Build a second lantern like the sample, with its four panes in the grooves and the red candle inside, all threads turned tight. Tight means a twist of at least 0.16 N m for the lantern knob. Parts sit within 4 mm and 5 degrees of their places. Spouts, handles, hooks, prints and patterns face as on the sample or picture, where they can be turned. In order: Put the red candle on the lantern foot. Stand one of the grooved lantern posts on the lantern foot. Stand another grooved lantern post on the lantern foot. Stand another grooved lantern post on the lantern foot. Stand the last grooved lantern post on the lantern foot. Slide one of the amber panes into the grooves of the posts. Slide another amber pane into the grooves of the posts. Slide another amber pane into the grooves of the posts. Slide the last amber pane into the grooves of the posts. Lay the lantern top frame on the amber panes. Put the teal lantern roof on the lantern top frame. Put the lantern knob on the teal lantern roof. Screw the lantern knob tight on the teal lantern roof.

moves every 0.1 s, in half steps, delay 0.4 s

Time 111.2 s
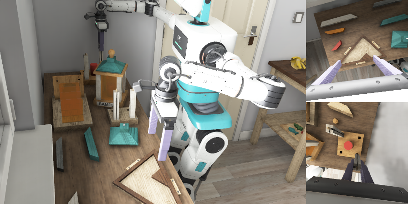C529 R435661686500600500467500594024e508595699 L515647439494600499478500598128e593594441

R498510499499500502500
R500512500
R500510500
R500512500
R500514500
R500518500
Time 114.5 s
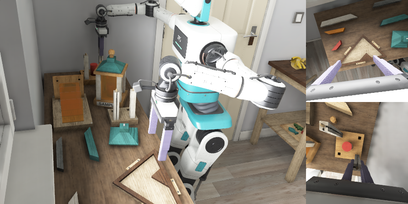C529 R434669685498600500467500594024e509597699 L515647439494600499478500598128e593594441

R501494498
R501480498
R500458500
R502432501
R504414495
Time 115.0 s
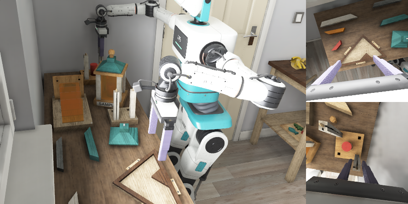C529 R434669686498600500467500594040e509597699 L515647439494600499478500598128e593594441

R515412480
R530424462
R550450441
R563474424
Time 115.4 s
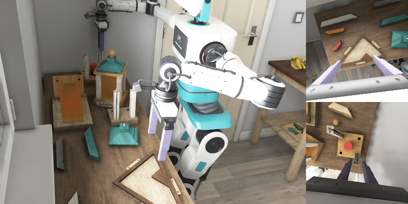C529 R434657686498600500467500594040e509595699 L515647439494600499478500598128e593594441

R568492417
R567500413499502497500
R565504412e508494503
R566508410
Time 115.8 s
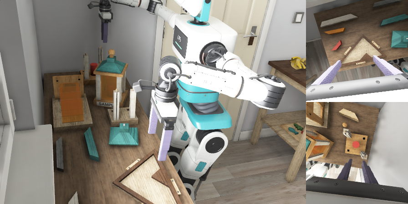C529 R441644678498600500467499594040e512592700 L515647439494600499478500598128e593594441

R563508407
R559506406
R554506402
R553506400499502497500
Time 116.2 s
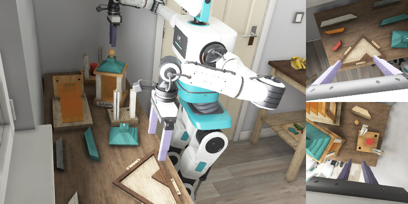C529 R457643657498600500468499595040e516592702 L515648439494600499478500598128e593595441

R548508400e452470461
R545506399e449464451
R541506398e444464441
R539506397e441468430
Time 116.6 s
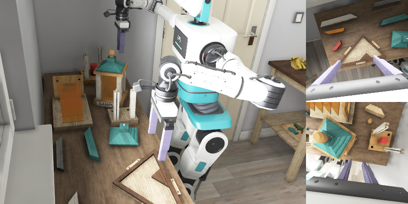C529 R469644636498600501468499595040e511590700 L515647439494600499478500598128e593595441

R536506394e441468419
R529506394499500497500e444470409
R526504393
R524504392
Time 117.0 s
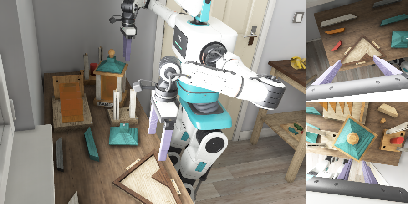C529 R479645614498600501469499595040e500582689 L515647439494600499478500598128e593595441

R519504393
R517506392498502499500
R516508391
R514514397
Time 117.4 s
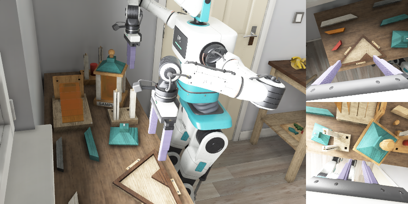C529 R486646591500600501469499595040e487575668 L515647439494600499478500598128e593595441

R512528407e493504409
R510546427
R503564459
R499572485
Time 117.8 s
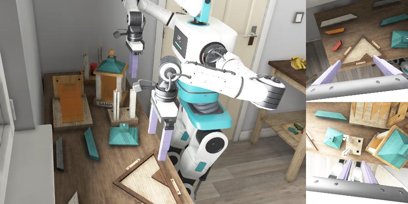C529 R489648568500600501470499595040e480573644 L515647439494600499478500598128e593595441

R498562499
R499546502
R499534502
R498524499
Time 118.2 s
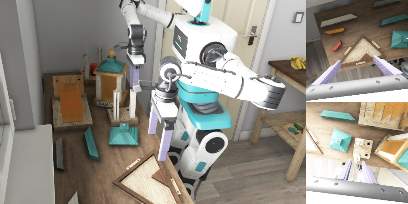C529 R491659554500600501470499595040e479576627 L515648439494600499478500598128e593594441

hold
R500502500
hold
hold
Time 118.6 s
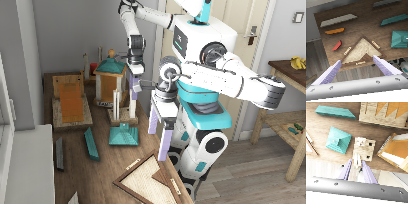C529 R491669555500600501470499595040e477582625 L515648439494600499478500598128e593594441

R500500500500500500460
hold
hold
hold
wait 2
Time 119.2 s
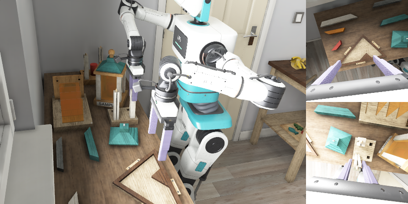C529 R491670554500600500470500595040e477582625 L515647439494600499478500598128e593594441

R499494502
R499482502
R500464500
R500442500
R501422504
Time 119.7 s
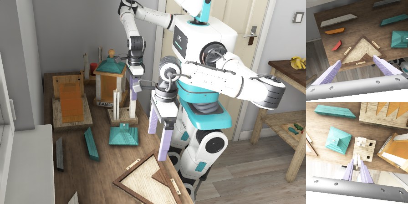C529 R491670554500600500470500595023e477582625 L515647439494600499478500598128e593594441

R504406514
R509402530
R515408549
R522422566
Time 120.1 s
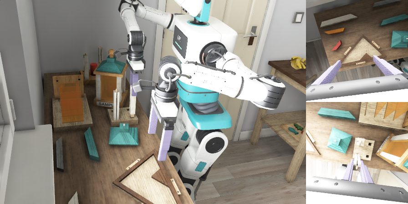C529 R491662555500600500470500595023e478579627 L515647439494600499478500598128e593594441

R529442584
R531464595501498498500e524484592
R533484602
R532496606
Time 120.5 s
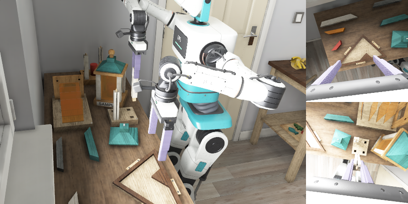C529 R493641561500600500470500595023e481569635 L515648439494600499478500598128e593594441

R527504608
R518506609
R507508610
R497510609
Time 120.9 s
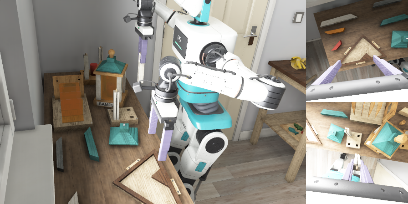C529 R500632581500600499469501595023e486566655 L515648439494600499478500598128e593595441

R483510608503498499500e570554600
R467508605
R452508598
R438510591
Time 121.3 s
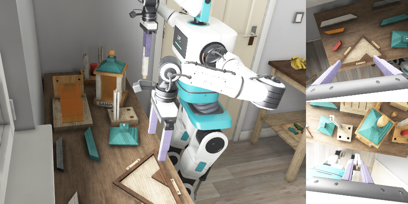C529 R504633605500600499469501595023e496573679 L515647439494600499478500598128e593595441

R424510582
R416508575
R408508566
R404510559
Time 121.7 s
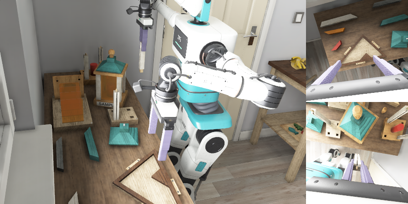C529 R497635627500600499468501595023e511586699 L515647439494600499478500598128e593594441

R400510553501498503500
R397512548e477490486
R396518545e470490482
R402532541
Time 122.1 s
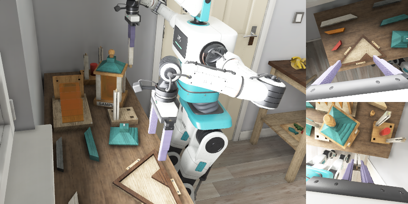C529 R483636642501600499468501595023e518593704 L515647439494600499478500598128e593594441

R414556536
R431574530
R458584519
R480578510
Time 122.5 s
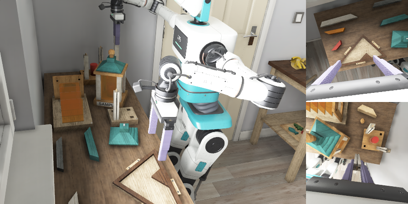C529 R459638654501600499467501595023e513592701 L515647439494600499478500598128e593594441

R492558504
R498534499
R500514500
R500504500
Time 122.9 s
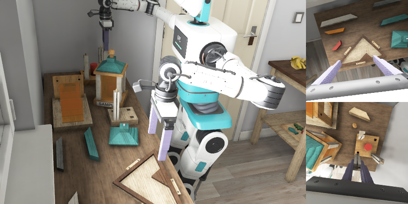C529 R444653660501600499467501594023e508595698 L515647439494600499478500598128e593595441

hold
hold
hold
R498504499500498500500
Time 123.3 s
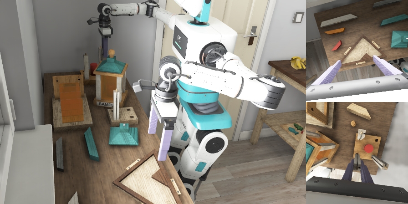C529 R444661660500600500467500595023e508597699 L515647439494600499478500598128e593595441

R497508501
R497512501500498500500
R500512500
R500512500
R500514500
R500518500
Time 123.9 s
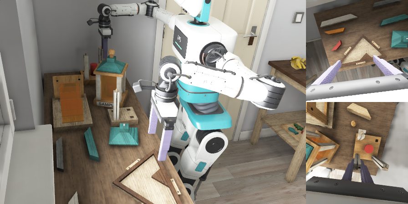C529 R443662660500600500467500594023e508597698 L515647439494600499478500598128e593595441

R500526500
R500532500
R499536502
R499540502
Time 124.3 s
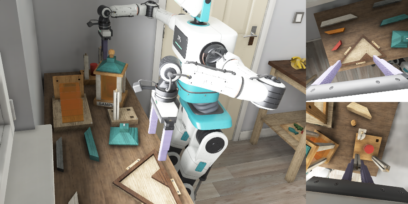C529 R443664660500600500466500594023e508598698 L515647439494600499478500598128e593595441

R499540502
R499536502
R499532502
hold
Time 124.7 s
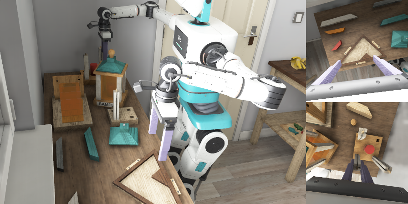C529 R443667660500600500466500594023e508598698 L516648439494600499478500598128e593595441

hold
R501528503
R501522503
R502516501
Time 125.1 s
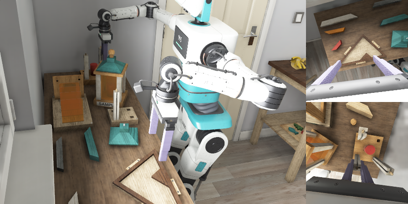C529 R443669660499600500466500594023e508599698 L516648438494600499478500598128e593594441

R502510501
hold
hold
R500500500500500500500
hold
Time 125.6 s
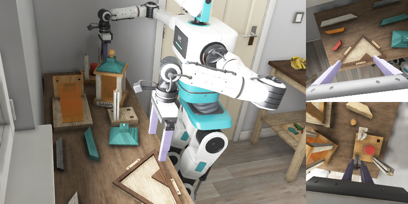C529 R443669660499600500466500594023e508599699 L516648438494600499478500598128e593595441

hold
hold
R500500500500500500517
hold
hold
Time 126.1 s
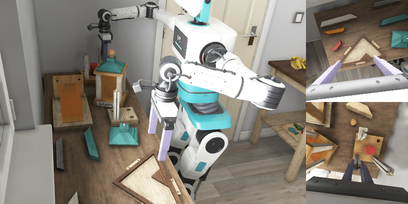C529 R443669660499600500466500594023e508599699 L515647439494600499478500598128e593595441

hold
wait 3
R500490500
R500474500
R500446500
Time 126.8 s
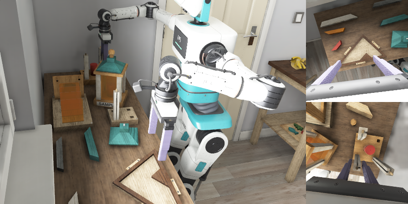C529 R443669660499600500466500594040e508599699 L515647439494600499478500598128e593595441

R501420498
R499408485
R496410467500500500500
R493430439499500502500
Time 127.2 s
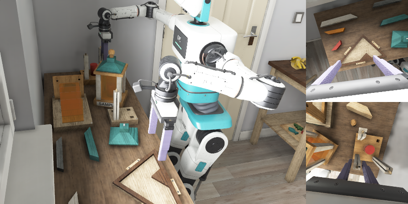C529 R443666660499600500466500594040e508599699 L515647439494600499478500598128e593595441

R491456413499502504500
R493478396498502506500e460478461
R493490390498500506500e460478457
R497496391498500506500e457484452
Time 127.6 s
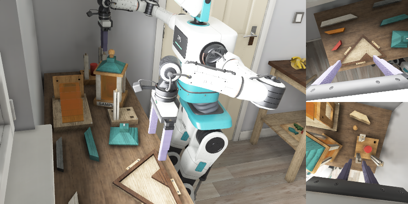C529 R443647657498600499466500594040e506594697 L515647439494600499478500598128e593595441

R498498392496502507500e460486451
R505498392496502507500
R511496392498500506500
R516496391498500506500
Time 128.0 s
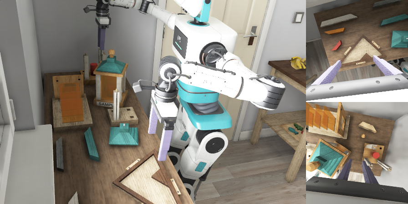C529 R441641635495600499467500594040e497589688 L515647439494600499478500598128e593595441

R521498393496502507500
R527498395496502507500
R532496399498500506500e476478433
R538496399498500506500
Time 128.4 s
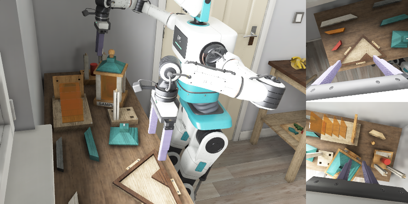C529 R442640612490599497468499595040e488586676 L515647439494600499478500598128e593595441

R542496400496502507500
R547496404496502507500
R551496405496500505500
R554504408498500506500
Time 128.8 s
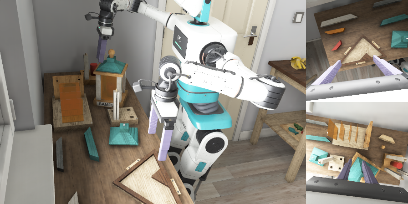C529 R448639588485599496469499595040e482583662 L515647439494600499478500598128e593595441

R555516411498502506500
R549540424498502506500
R539566439496500505500
R523588463
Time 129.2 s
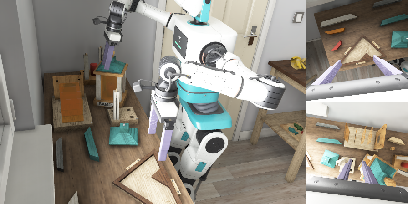C529 R458639567481598494470500595040e478579645 L515647439494600499478500598128e593595441

R510596484497500501500
R503584497
R502562501
R500544500
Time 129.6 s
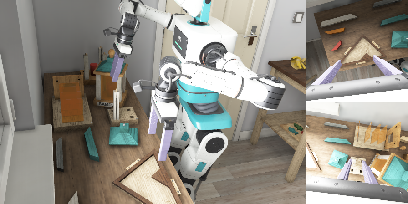C529 R469647550476597493471499596040e477580629 L515648439494600499478500598128e593595441

R500532500
R500516500
R500506500
R500500500e501494496
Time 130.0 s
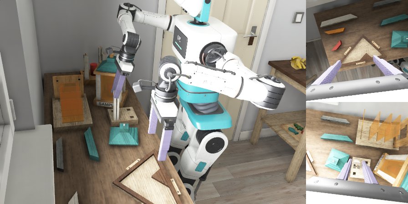C529 R470665548476597492471500596040e476589627 L515647439494600499478500598128e593595441

hold
hold
R500500500500500500460
hold
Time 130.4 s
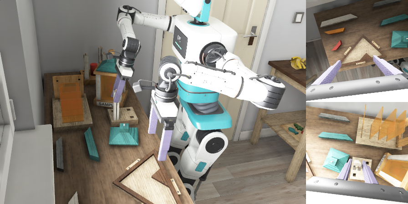C529 R470669548476597492471500596040e475591626 L515647439494600499478500598128e593595441

hold
hold
hold
R500490500
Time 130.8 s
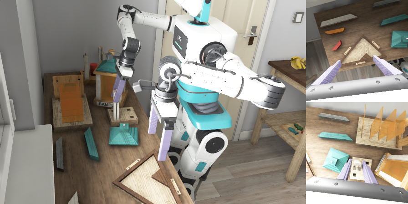C529 R470669548475597492471500596040e475591626 L515648439494600499478500598128e593594441

R500474500
R499452502
R497432503
R492414506
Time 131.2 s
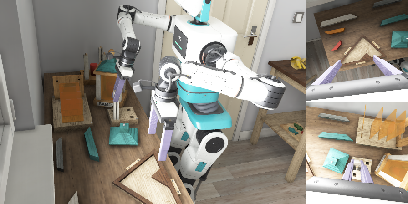C529 R470669548476597492471500596023e475591626 L515647439494600499478500598128e593594441

R484400511
R470400521
R456408531
R442424542500498500500
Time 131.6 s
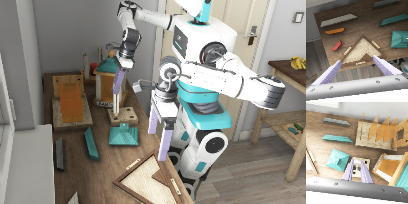C529 R470657548475597492471500596023e476586627 L515647439494600499478500598128e593594441

R432438551
R424456557
R417468559
R416480562
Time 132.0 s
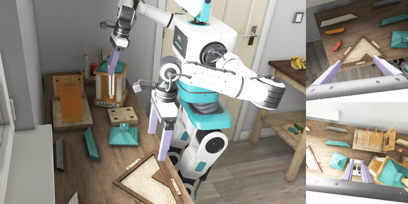C529 R462636554476597492470500596023e478577633 L515648439494600499478500598128e593594441

R414486566
R417488571
R422488575
R428488577501498503500
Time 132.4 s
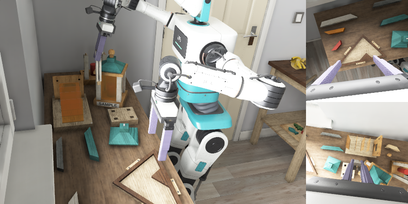C529 R445627566476597492470501595023e479576642 L515647439494600499478500598128e593594441

R433488581
R439488587
R443488593
R451486595500500500500
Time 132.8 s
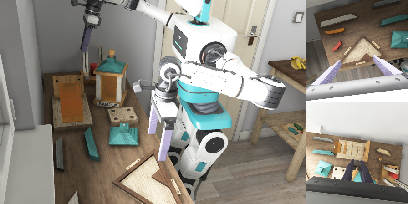C529 R427624582476597492470501595023e480578650 L515647439494600499478500598128e593594441

R459486598
R466486600
R474488603e517498537
R482488604e519496538
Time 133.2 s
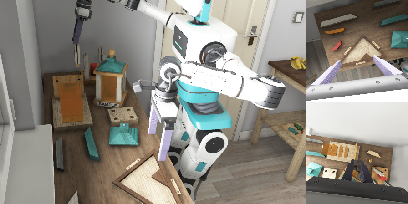C529 R415622599476597492469500595023e481579657 L515647439494600499478500598128e593594441

R488486606502498501500e521500539
R493488607e521502539
R498494607e523504539
R502504606500500500500
